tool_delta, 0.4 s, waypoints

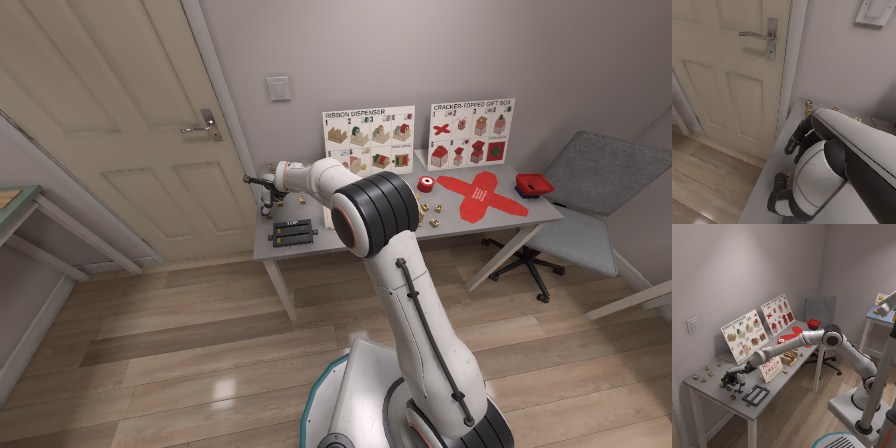R -287 655 630, -43 90 -11, -20 3 98, 21, tips 24 37 154, 24 97 156, 9 61 105, -14 57 94, -30 55 85. Base. Camera 721, 0 77 64, 100 0 0

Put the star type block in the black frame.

R484500495495449505499t500500500i500500500m500500500r500500500l500500500
